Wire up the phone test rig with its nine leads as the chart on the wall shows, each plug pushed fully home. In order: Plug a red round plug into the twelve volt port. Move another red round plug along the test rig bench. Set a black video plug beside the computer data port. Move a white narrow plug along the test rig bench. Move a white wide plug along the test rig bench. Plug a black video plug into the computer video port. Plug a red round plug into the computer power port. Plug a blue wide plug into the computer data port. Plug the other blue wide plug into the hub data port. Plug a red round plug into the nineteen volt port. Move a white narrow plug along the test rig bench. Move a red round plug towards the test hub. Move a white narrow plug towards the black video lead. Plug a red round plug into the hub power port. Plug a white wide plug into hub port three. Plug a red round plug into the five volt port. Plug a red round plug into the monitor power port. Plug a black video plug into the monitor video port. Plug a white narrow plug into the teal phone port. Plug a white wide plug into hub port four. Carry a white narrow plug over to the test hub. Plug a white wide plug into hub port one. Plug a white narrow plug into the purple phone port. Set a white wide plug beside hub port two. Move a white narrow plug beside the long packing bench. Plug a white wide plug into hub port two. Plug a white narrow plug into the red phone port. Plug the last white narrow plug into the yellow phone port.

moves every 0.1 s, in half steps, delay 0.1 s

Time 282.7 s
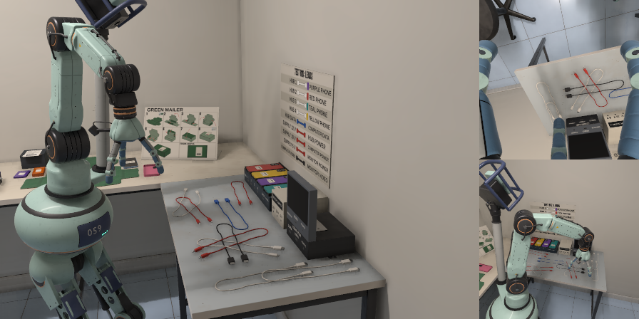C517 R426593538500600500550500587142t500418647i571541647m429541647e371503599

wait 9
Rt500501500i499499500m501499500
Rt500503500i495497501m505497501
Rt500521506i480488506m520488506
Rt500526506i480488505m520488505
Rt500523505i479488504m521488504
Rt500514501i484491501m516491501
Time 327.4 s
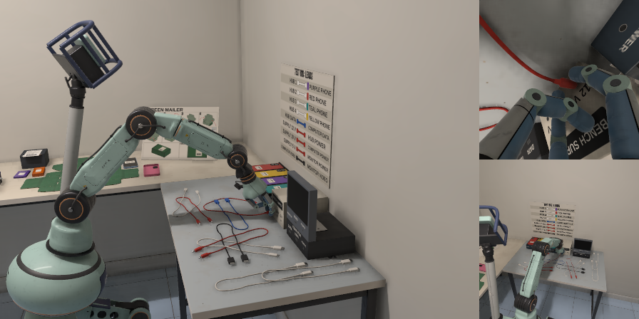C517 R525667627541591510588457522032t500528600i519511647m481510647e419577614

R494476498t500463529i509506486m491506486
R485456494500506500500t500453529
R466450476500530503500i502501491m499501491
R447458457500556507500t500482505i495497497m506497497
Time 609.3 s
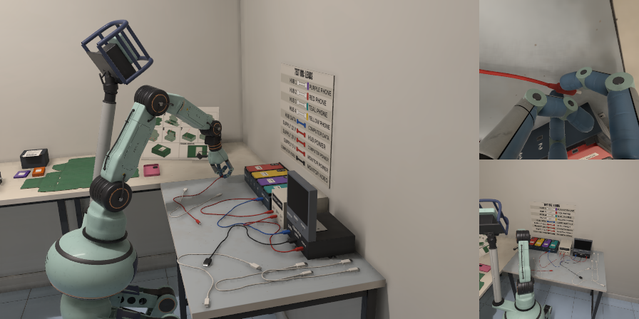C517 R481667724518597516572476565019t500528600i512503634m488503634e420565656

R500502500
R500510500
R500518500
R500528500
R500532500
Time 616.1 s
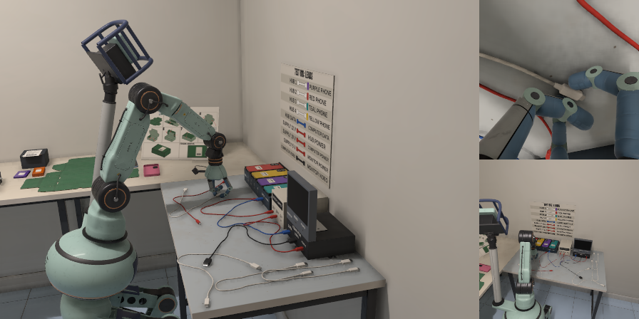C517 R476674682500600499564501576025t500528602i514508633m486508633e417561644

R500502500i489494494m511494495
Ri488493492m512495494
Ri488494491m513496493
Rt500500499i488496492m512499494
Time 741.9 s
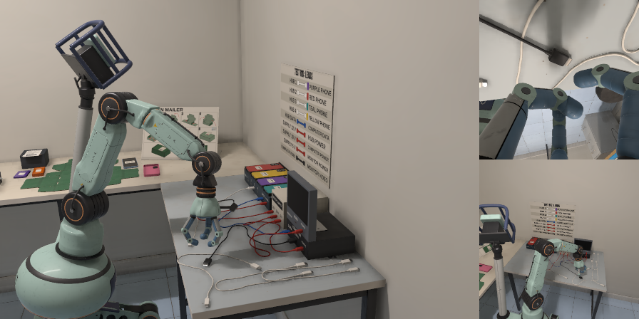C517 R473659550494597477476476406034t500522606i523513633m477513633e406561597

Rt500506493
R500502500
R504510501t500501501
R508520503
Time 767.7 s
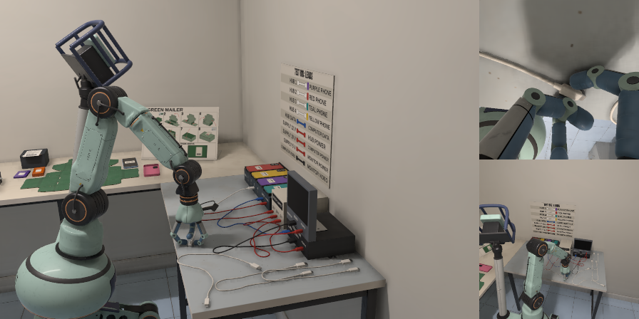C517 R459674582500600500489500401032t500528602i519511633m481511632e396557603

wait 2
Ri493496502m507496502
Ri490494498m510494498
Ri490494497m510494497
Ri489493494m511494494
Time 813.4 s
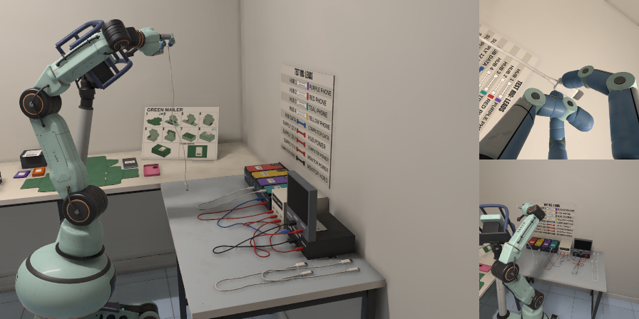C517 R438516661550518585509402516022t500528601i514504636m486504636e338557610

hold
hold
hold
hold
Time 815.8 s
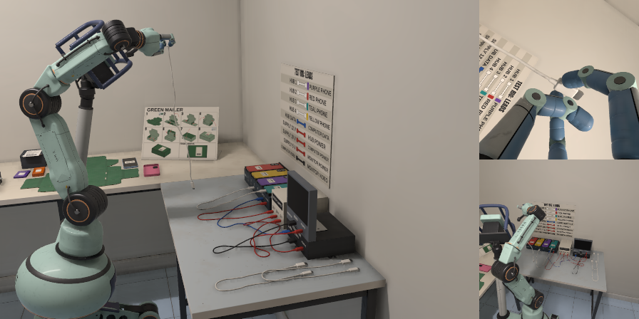C517 R438516661550518585509402515022t500528601i514504636m486504636e337558610

hold
hold
hold
hold
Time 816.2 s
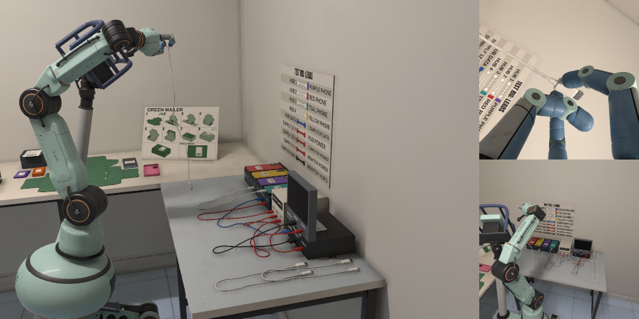C517 R438516661550518585509402515022t500528601i514504636m486504636e337558610

hold
hold
hold
hold
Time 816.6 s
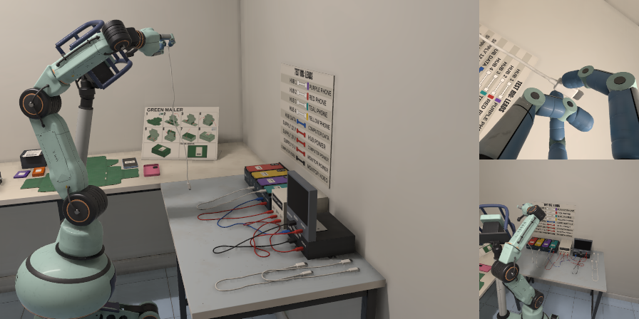C517 R438516661550518585509402515022t500528601i514504636m486504636e337558610

hold
hold
hold
hold
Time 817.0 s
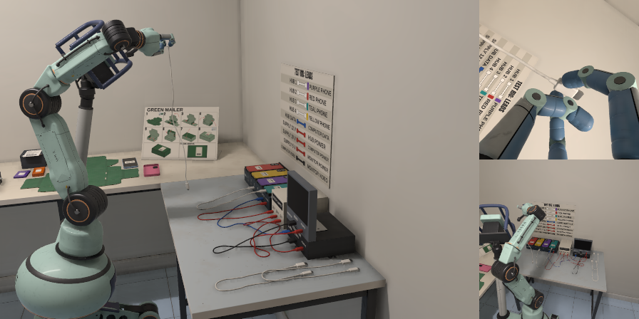C517 R438516661550518585509402515022t500528601i514504636m486504636e337558610

hold
hold
hold
hold
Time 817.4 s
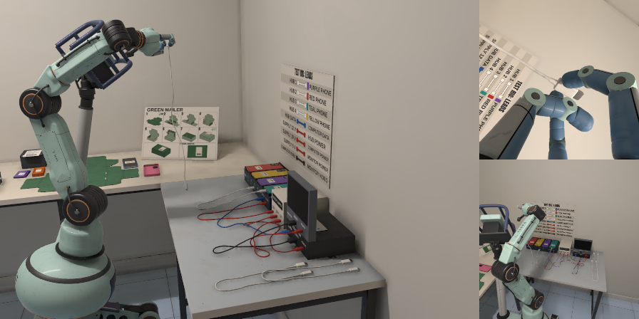C517 R438516661550518585509402515022t500528601i514504636m486504636e337558610

hold
hold
hold
hold
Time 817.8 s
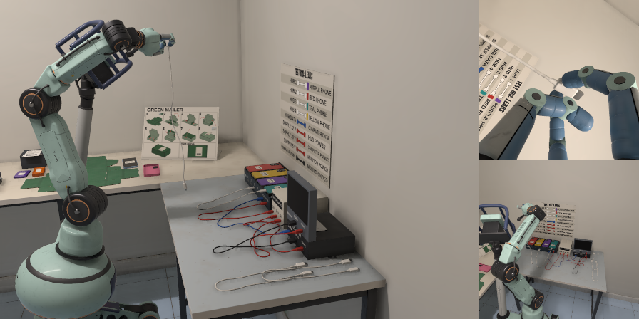C517 R438516661550518585509402515022t500528601i514504636m486504636e337558610

hold
hold
hold
hold
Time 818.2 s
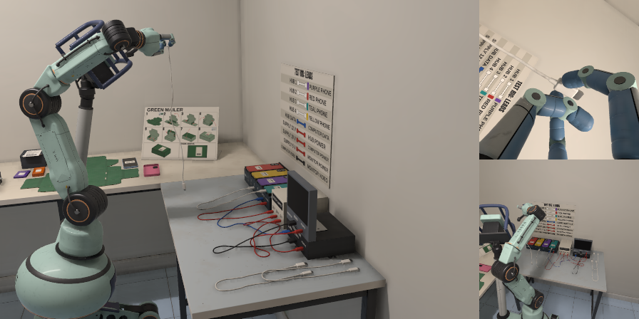C517 R438516661550518585509402515022t500528601i514504636m486504636e337558610

hold
hold
hold
hold
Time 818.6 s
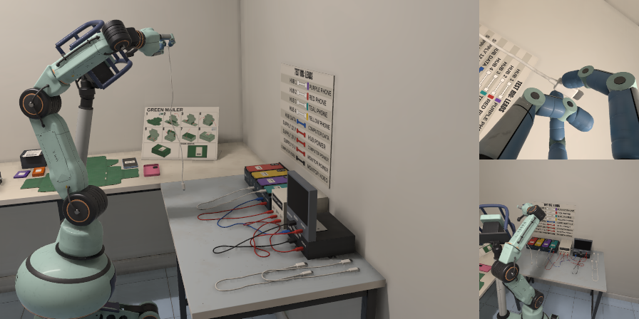C517 R438516661550518585509402515022t500528601i514504636m486504636e337558610

hold
hold
hold
hold
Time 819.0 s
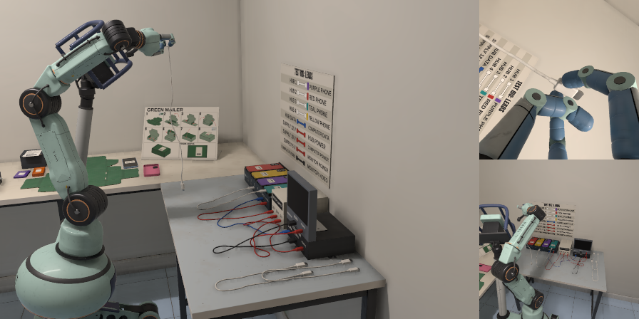C517 R438516661550518585509402515022t500528601i514504636m486504636e337558610

hold
hold
hold
hold
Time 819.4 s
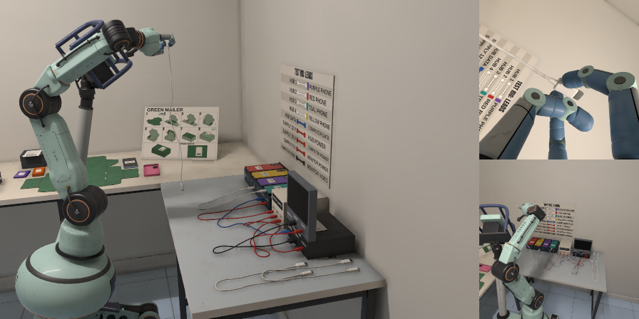C517 R438516661550518585509402515022t500528601i514504636m486504636e337558610

hold
hold
hold
hold
hold
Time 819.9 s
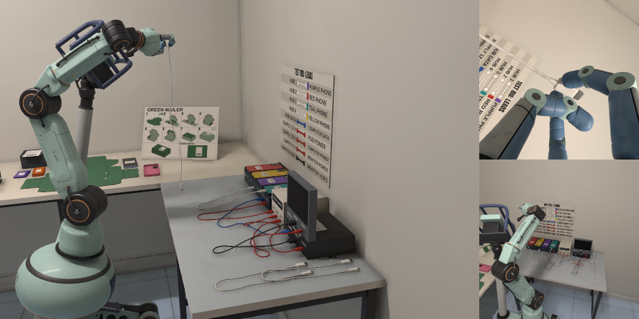C517 R438516661550518585509402515022t500528601i514504636m486504636e337558610

R503502512
R505504523499498502500
R506504526499494502500
R511504543500494500500
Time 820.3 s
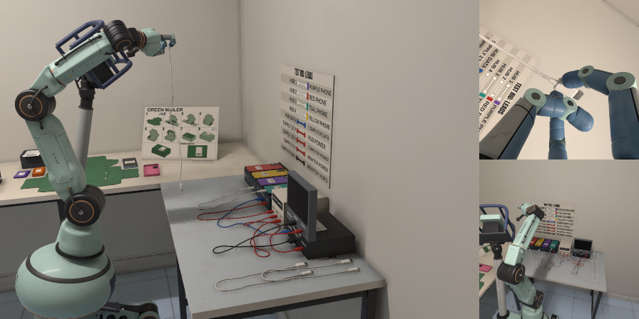C517 R438517663549518585509402516022t500528601i514504636m486504636e341556592

R514504552501494498500
R515504555501494498500
R517506566500492500500
R520508576500490500500
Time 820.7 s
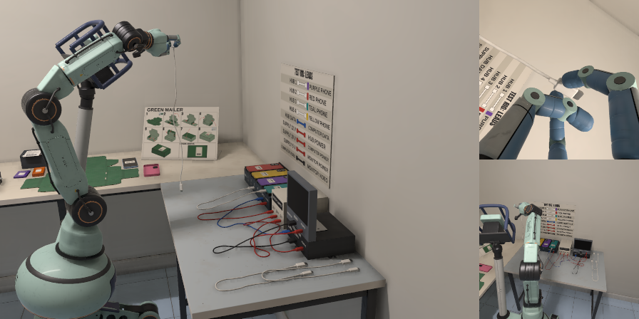C517 R442517675545518588508402516022t500528601i514504636m486504636e357555580

R522510582500490500500
R522508582501490498500
R522508580501488498500
R522508582500488500500
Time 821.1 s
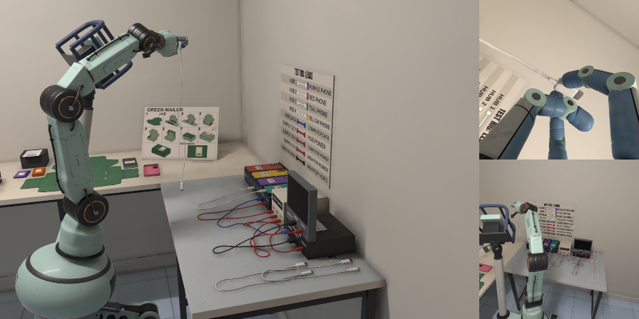C517 R446519690539518590507402517022t500528601i514504636m486504636e368554583

R524508583502490501500
R522510580503490500500
R517514579503488500500
R513524575501488498500
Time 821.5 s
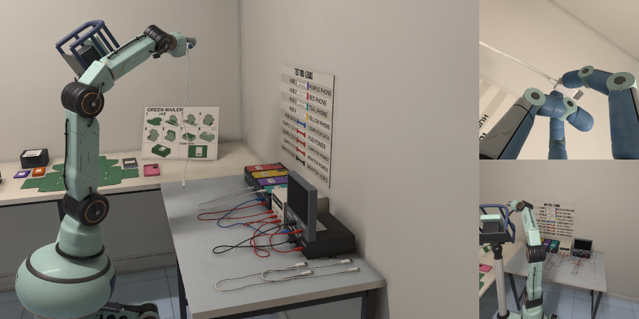C517 R451521710530518594506402517022t500528601i514504636m486504636e382554598

R500542562498488499500
R484556540496488502500
R467564516493488503500
R457566499489486502500
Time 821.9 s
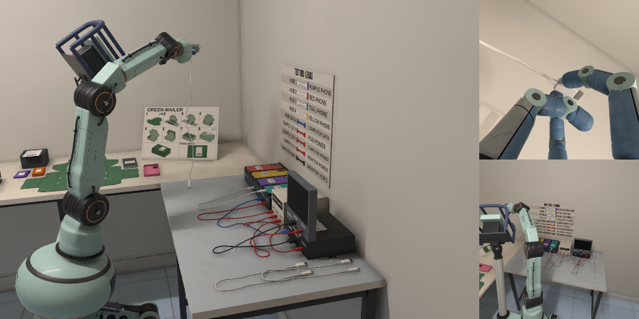C517 R450531722522520595505402520022t500528601i514504636m486504636e384554601

R450564487486486502500
R447564482483486503500
R446560479483486503500
R450560474483486503500
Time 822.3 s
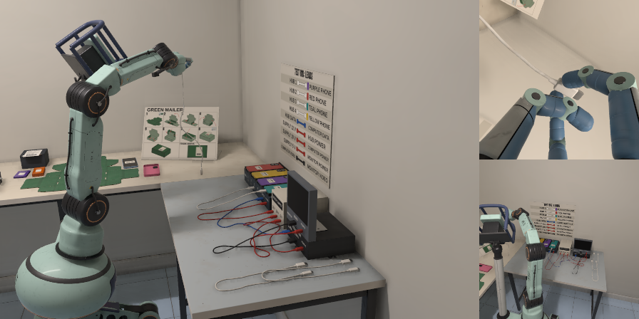C517 R439545719512530595504405530022t500528601i514504636m486504636e380553594

R458562470484486501500
R468564462483488500500
R479564453482500502500
R490562449480512503500
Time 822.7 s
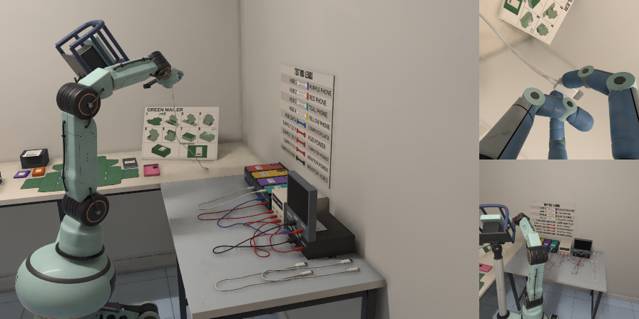C517 R430559711504541591501409541022t500528601i514504636m486504636e374554587

R499560443479516502500
R506556443479516502500
R511558444478516504500
R514558443478516504500
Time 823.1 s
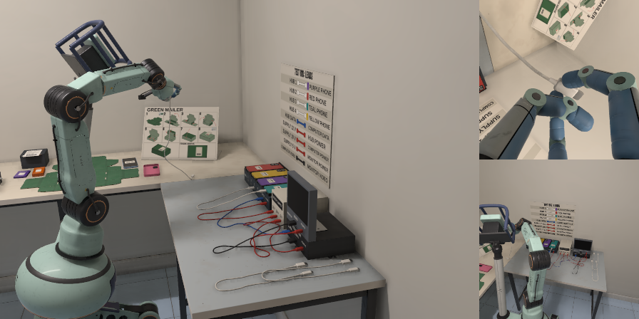C517 R431573699514553584509415552022t500528601i514504636m486504636e368555580

R522560449479518505500
R531562456479520505500
R540562465481522506500
R547560472481526506500
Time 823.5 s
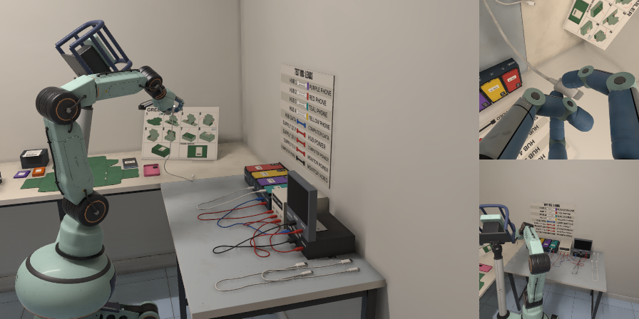C517 R436586688522565572520424562022t500528601i514504636m486504636e365555580

R551560477481526506500
R556560481483526507500
R556560481483528507500
R557558479483528507500
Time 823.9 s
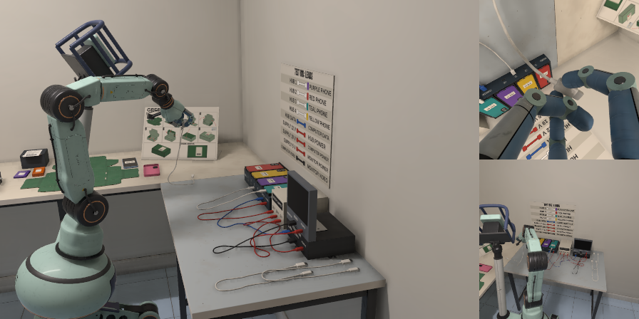C517 R448600683531575558536434566022t500528601i514504636m486504636e368553586

R554556480484526508500
R556560481485528511500
R557560482485528511500
R557558482485528511500
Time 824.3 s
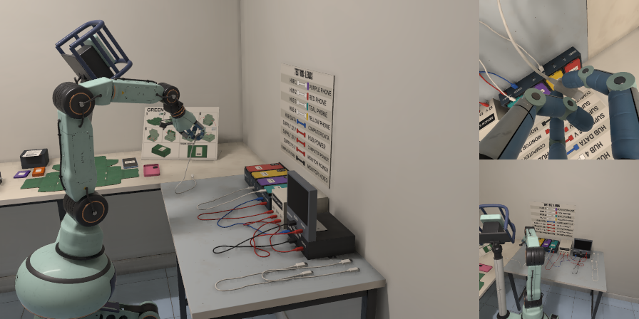C517 R460613678535584542555445564022t500528601i514504636m486504636e376553595

R556558481487526511500
R557558482487526511500
R559558483490524510500
R559556483493522507500
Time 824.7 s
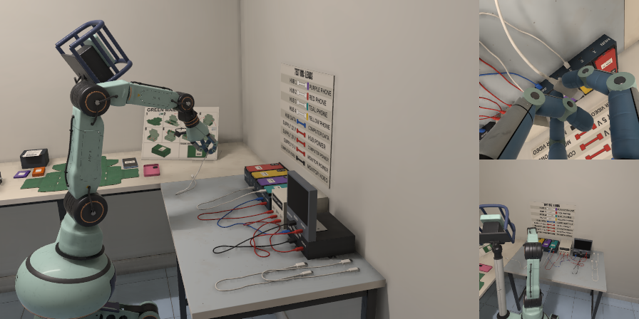C517 R473626674534590527571457556022t500528601i514504636m486504636e387554604

R559556483494522508500
R554550487495520507500
R535530493496512502500
R512510497
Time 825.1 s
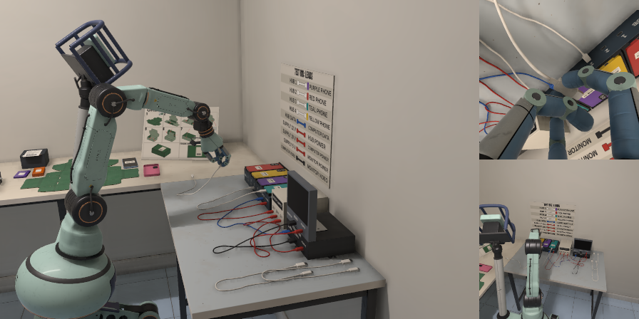C517 R485637670531593519581464546022t500528601i514504636m486504636e396558611

R498500499500500500500
R498500499
hold
R506504499500502500500
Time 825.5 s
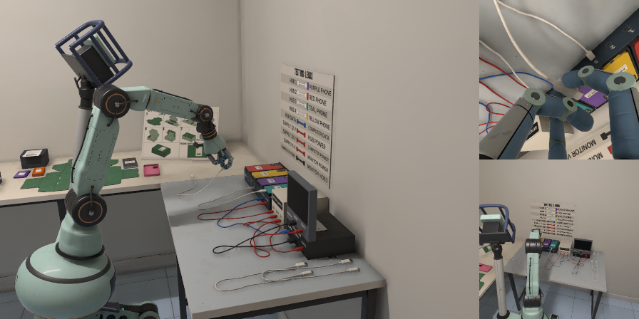C517 R485637670531593518581464546022t500528601i514504636m486504636e396558611

R529526494498510503500
R551548487495518507500
R562558485496522509500
R560556484496522509500
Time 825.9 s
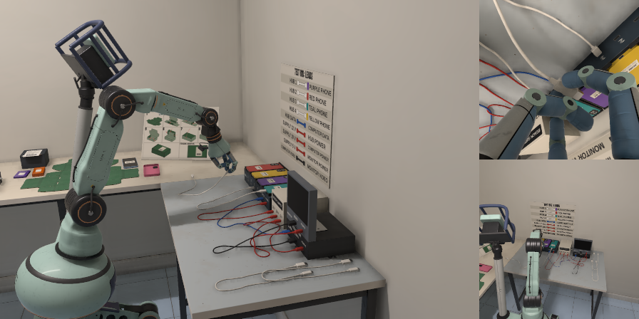C517 R491643668530594514585467541022t500528601i514504636m486504636e402560615

R559554486496520509500
R555550488497518508500
R544540490498514506500
R527524493499510502500
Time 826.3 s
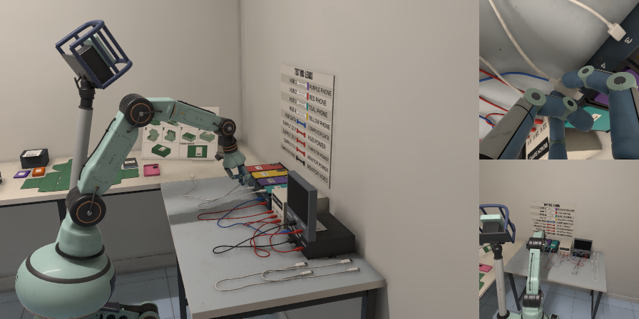C517 R504655665524597508593474528022t500528601i514504636m486504636e416569621

R512510497
R503502500500502500500
hold
hold
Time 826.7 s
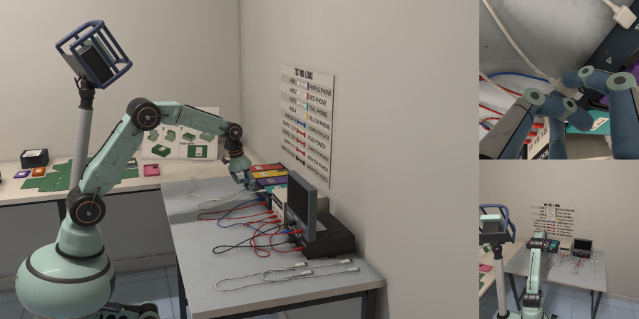C517 R507658664523597506594476524022t500528601i514504636m486504636e419571622

R501500498
hold
hold
hold
R499504509499498502500
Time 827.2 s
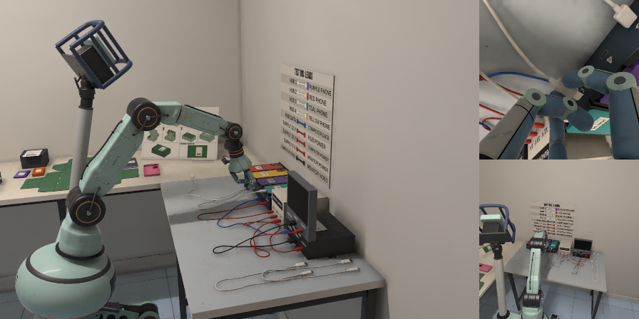C517 R507658664523597506594476524022t500528601i514504636m486504636e419571622

R498512520497498505500
R497522535495498511500
R497530545496498517500
R501534547494496518500
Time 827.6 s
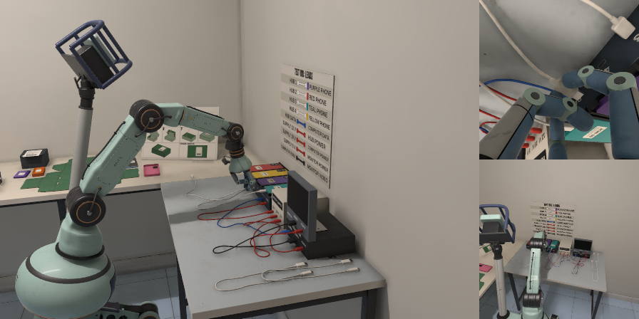C517 R507660668519598504595480525022t500528601i514504636m486504636e422574625

R503534541493496517500
R506530526496498512500
R509522511497498508500
R506512502
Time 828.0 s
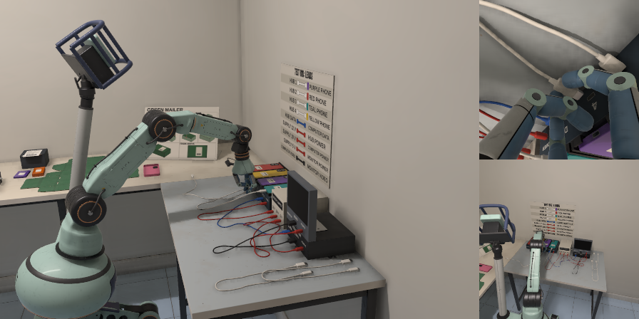C517 R507668676506600500596494528022t500528601i514504636m486504636e431587633

hold
hold
hold
R512498501503504500500t500501501
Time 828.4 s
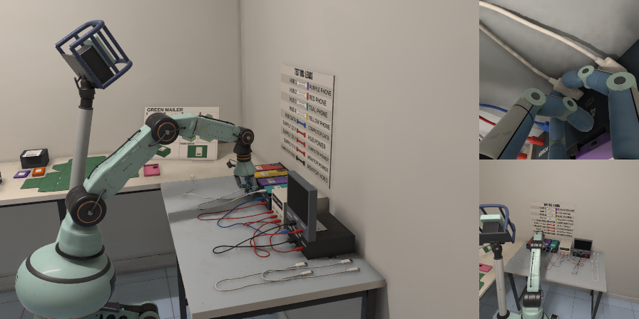C517 R508669677506600500596495529022t500528601i514504636m486504636e432587634

R519498501504504501500
R518500503502502501500
R513502502
R510500503t500499498
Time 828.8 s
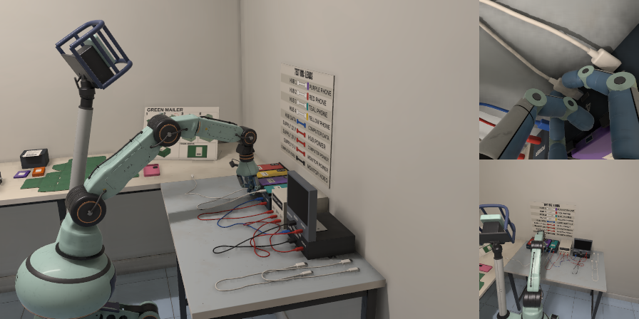C517 R511669677505600501596495526023t500529602i514504636m486504636e434589634

R512500504501500498500t500498497
R512500504503500492500
R510498503504500483500
R509494501505500479500t500504492
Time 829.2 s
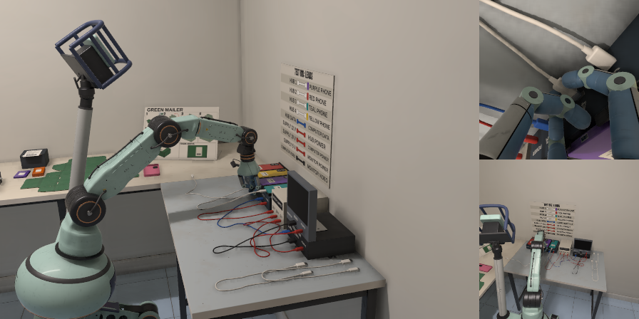C517 R512669677510599502596490526019t500525602i514504636m486502635e432587633

R506494502505500479500m509503496
R504496501505500486500t500502500
R503498500t500500505
Rt500500506
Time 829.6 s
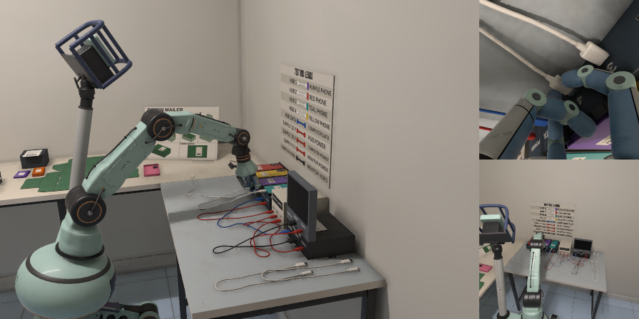C517 R513668678522597506594477525022t500528597i514503635m486501635e429583631

Rm509504497
R500498500500498500500
R494498498500494503500
R486498495502490504500
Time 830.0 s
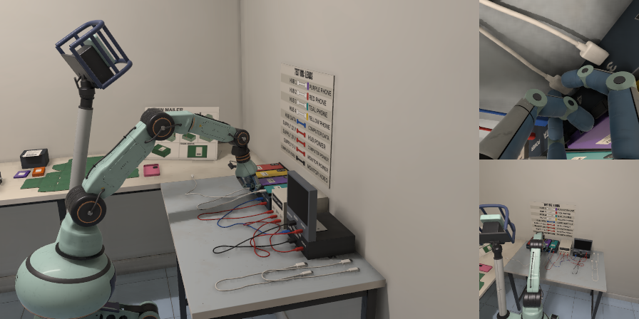C517 R513668678521597506594478526022t500528602i514504636m486502635e428582631

R485498497503482507500
R487496501500476510500
R493498503500482507500
hold
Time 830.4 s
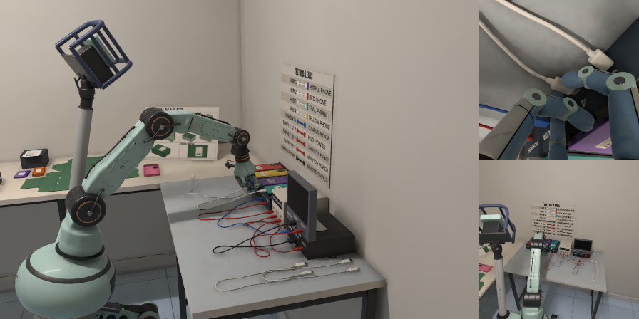C517 R510667677515598509591482539023t500529602i514504636m486505636e429582630

hold
hold
R503502500493520503500
R504502501488536503500
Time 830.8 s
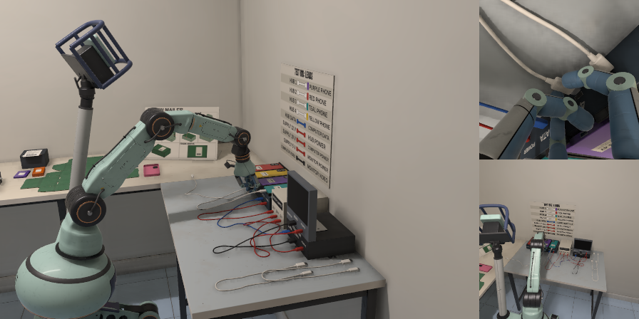C517 R510667677515599509591483538023t500528602i514504636m486505636e429583631

R508502503490526503500
R509500501496510502500
R510500500500502500500
R510500503501500498500
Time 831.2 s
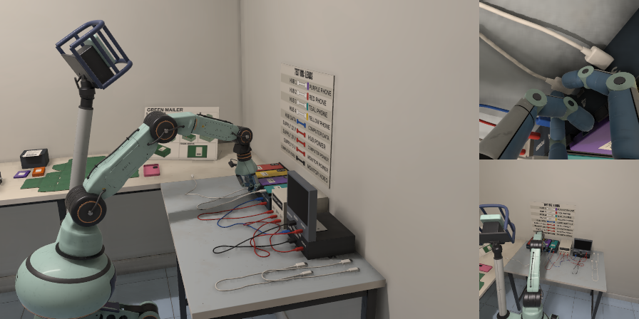C517 R512667677513599501596487524023t500528602i514504636m486505636e431586633

R508500503503500490500
R506500502506500482500
R504498501506500477500
R504498501505500479500
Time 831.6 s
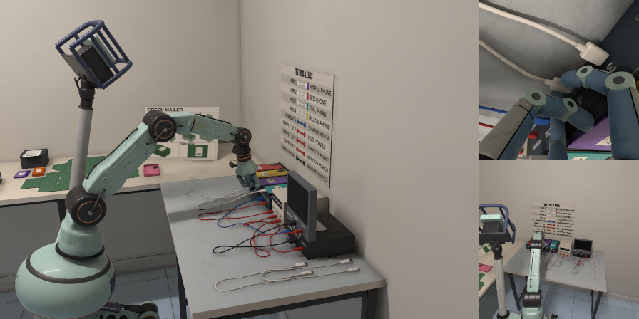C517 R513668678522597504595478523022t500528602i513503635m486505636e428582632

R502498501503500485500
hold
hold
Rt500499499i490500501m509498501
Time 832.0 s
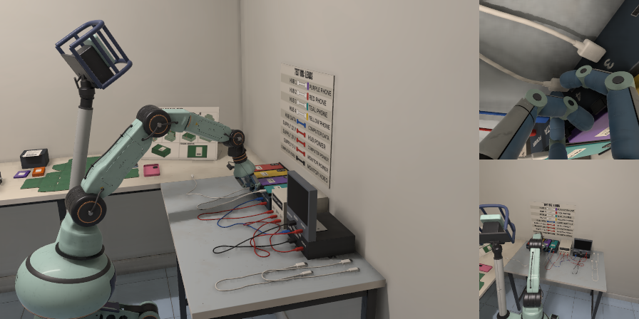C517 R514667678530595506592469523022t500528602i513502635m486505636e426579630

Ri488499499m511498499
Rm511497498
Rt500500501m511498496
hold
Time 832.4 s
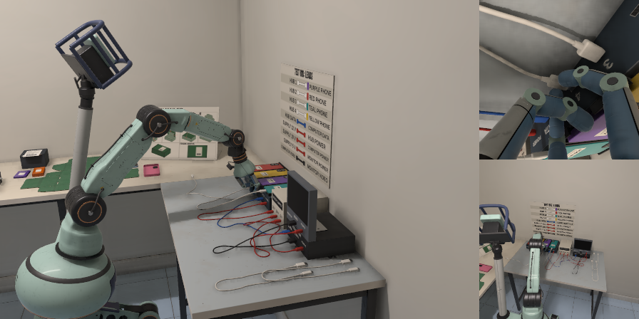C517 R514667678530595506592469523020t500528601i512501639m486503640e426579631

Rt500501502
Rm511499495
hold
hold
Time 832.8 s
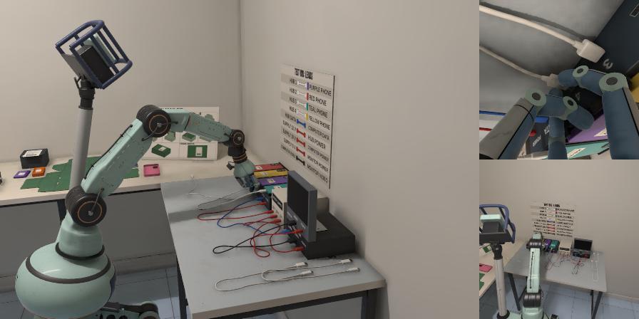C517 R514667678530595506592469523021t500528603i512501639m486503640e426580631

R503498502501500498500
R507496505502500494500
R507496505501500491500
R507498505501500491500
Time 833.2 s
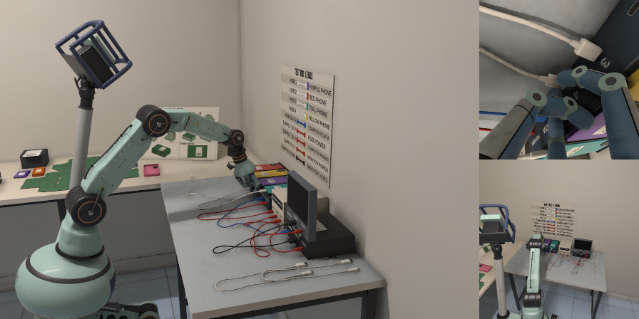C517 R514667678534594506591466523021t500529603i511499638m485502640e425579630

R508500503504500491500
R508500503504500491500
R506498502
hold
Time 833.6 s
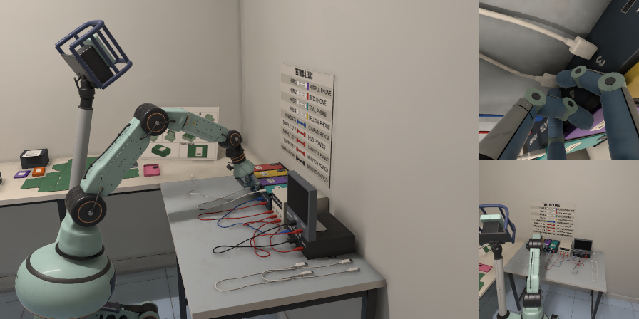C517 R515666679538592508589461522020t500529603i511499638m485501640e424578630

hold
hold
hold
hold
hold
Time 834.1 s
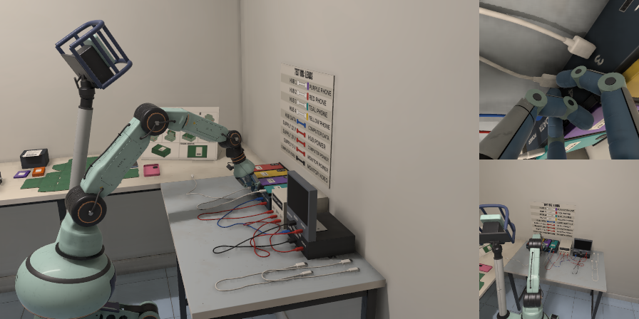C517 R516666679539592508589461522020t500529603i510499638m485501640e424578630

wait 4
R502502501
R500502500
hold
hold
